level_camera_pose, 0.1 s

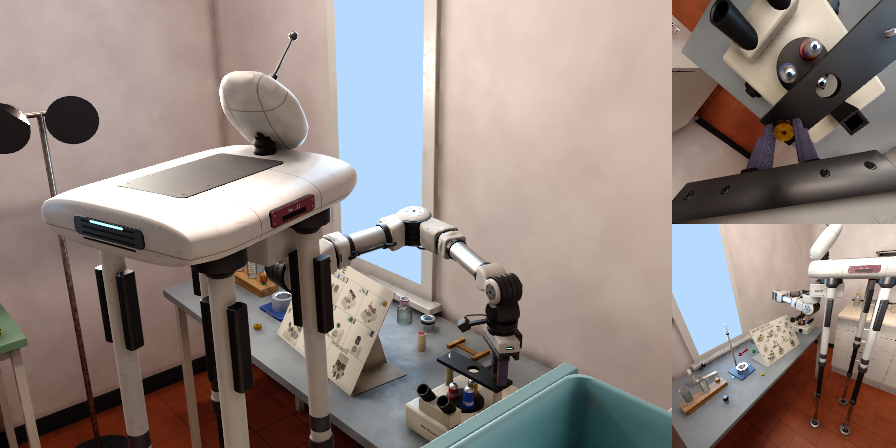R 352 861 1356, 0 100 0, -11 0 99, 25. Base. Camera 1026, -1 33 94, 100 3 0
R588715589500600500489500599025 B500500500

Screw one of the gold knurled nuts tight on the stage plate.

R588715589500600500542500591017
